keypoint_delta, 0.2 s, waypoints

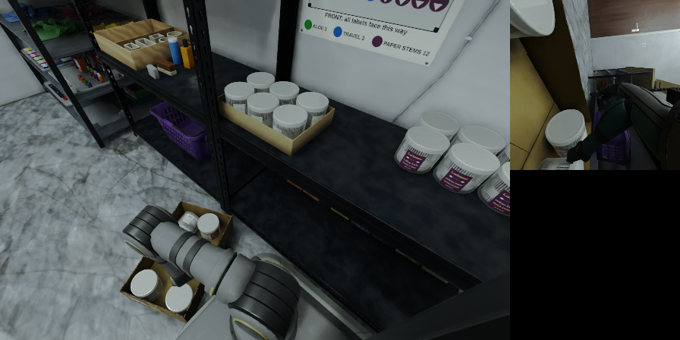R -314 861 434, 4 72 69, -85 -34 40, 81, tips 13 -18 99, 18 96 100, 3 97 102. Base. Head -48 47. Camera 988, 0 73 69, 100 0 0

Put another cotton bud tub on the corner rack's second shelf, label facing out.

R498509509502499501503498503t500500500i500500500 B500500500 E500500
